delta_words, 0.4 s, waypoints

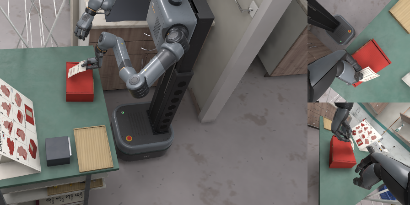R -129 1404 1452, -5 100 -8, -49 -10 -86, 16, tips 17 30 124, 25 63 125, 6 63 125, -14 63 121. L -101 1412 1231, -83 54 -12, -54 -84 -8, 0, tips 16 -38 123, 24 -49 124, 6 -53 123, -13 -47 121. Base. Camera 1580, 16 79 59, 98 -20 0

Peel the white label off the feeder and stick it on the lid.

R right 0 tipaway 0 open 1t500499500i500500500m500501499r500500500 L away 3 tipaway 0t503490497i499507497m500504498r500500500 B500500500
